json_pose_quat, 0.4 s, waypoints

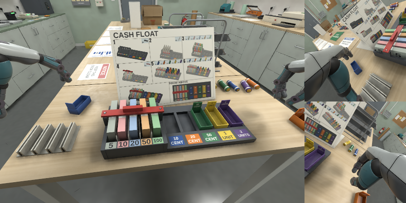R 571 -500 100, 1 0 -100, 100 3 1, 16, tips 21 40 153, 30 76 155, 6 76 154. L 602 263 153, 0 0 -100, -87 50 0, 119, tips 21 30 142, 30 -146 143, 6 -147 144. Base. Head -7 39. Camera 267 -10 367, 78 -9 -62, -12 -99 0
{"right": {"position": [0.571, -0.500, 0.100], "rotation": [0.002, 0.698, 0.717, 0.004], "gripper": 0.016, "thumb": [0.021, 0.040, 0.153], "index": [0.030, 0.076, 0.155], "middle": [0.006, 0.076, 0.154]}, "left": {"position": [0.602, 0.263, 0.153], "rotation": [0.001, -0.502, 0.865, 0.000], "gripper": 0.119, "thumb": [0.021, 0.030, 0.142], "index": [0.030, -0.146, 0.143], "middle": [0.006, -0.147, 0.144]}, "base": [0.000, 0.000, 0.000], "head": [-0.120, 0.673]}

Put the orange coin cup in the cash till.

{"right": {"position": [0.553, -0.580, 0.078], "rotation": [0.003, 0.692, 0.722, 0.000], "index": [0.030, 0.077, 0.155]}, "left": {"rotation": [0.001, -0.502, 0.865, 0.001]}}
